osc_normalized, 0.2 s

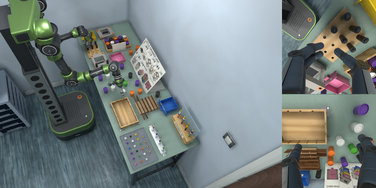R 458 -384 179, 0 0 -100, -9 100 0, 126, tips 0 -75 146, 12 74 147, -12 74 147. L 392 246 110, -1 0 -100, 80 60 -1, 24, tips 0 21 146, 12 -20 146, -12 -20 147. Base. Camera 140 -1304 1669, 27 46 -84, 91 -40 7

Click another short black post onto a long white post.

[0.000, 0.000, 0.000, 0.000, 0.000, 0.000, -1.00, 0.000, 0.000, 0.000, 0.000, 0.000, 0.000, 0.000, 0.000, 0.000, -0.042, 0.116, -0.094, 0.000, -0.003, 0.026, 0.62, 0.000, 0.000, 0.000, 0.000, 0.000, 0.000, 0.000, 0.000, 0.000, 0.000, 0.000, 0.000]
